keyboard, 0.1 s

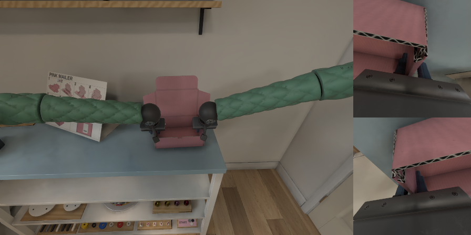R 127 531 629, -3 87 50, -100 0 -5, 20. L -112 532 616, -3 87 50, -100 0 -5, 26. Base. Head -2 35. Camera 564, 0 58 81, 100 0 0

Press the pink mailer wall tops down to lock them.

R> d1 x1 L> a1 x6
